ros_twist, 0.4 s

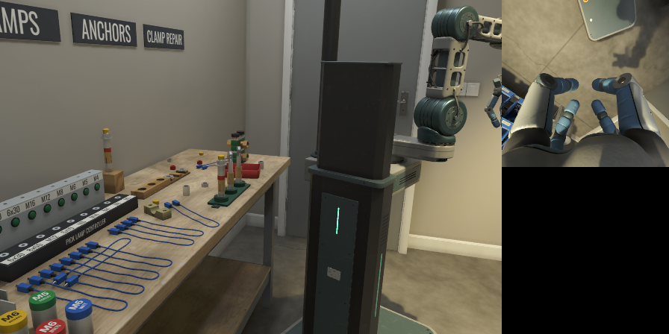R 323 -304 261, 0 0 -100, 90 43 0, 40, tips 0 -29 157, 29 0 157, 0 30 157, -29 0 157. Base. Camera -1245 -558 452, 72 64 -26, 67 -74 1

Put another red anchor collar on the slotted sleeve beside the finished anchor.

twist: {linear: {x: 0.000, y: 0.000, z: 0.000}, angular: {x: 0.00, y: 0.00, z: 0.00}}
gripper: {position: 0.040}
thumb: {thumb_x: 0.000, thumb_y: 0.000, thumb_z: 0.000}
index: {index_x: 0.000, index_y: 0.000, index_z: 0.000}
middle: {middle_x: 0.000, middle_y: 0.000, middle_z: 0.000}
ring: {ring_x: 0.000, ring_y: 0.000, ring_z: 0.000}
cmd_vel: {linear: {x: 0.016, y: 0.000}, angular: {z: 0.089}}
